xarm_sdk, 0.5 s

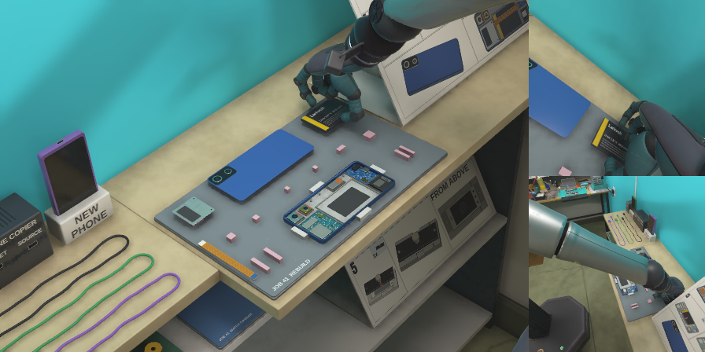R 729 -207 23, -1 0 -100, 99 11 -1, 34, tips 15 13 111, 15 81 112, 7 43 74, -10 40 66, -22 39 60. Camera -85 541 834, 61 -46 -64, -64 -76 -6
arm.set_servo_cartesian([729.0, -206.5, 23.1, -179.7, -0.3, 96.5])
arm.set_gripper_position(304)
arm.move_thumb(15.2, 12.8, 111.3)
arm.move_index(15.4, 81.1, 112.1)
arm.move_middle(6.6, 43.3, 73.9)
arm.move_ring(-9.6, 40.2, 65.6)
arm.move_little(-21.6, 38.8, 59.7)

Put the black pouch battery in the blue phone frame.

arm.set_servo_cartesian([733.8, -203.4, 18.5, -180.6, -0.2, 95.9])
arm.move_thumb(15.2, 13.4, 111.8)
arm.move_index(15.4, 81.2, 112.1)
arm.move_middle(6.6, 43.5, 73.3)
arm.move_ring(-9.6, 40.4, 65.2)
arm.move_little(-21.3, 39.5, 58.9)
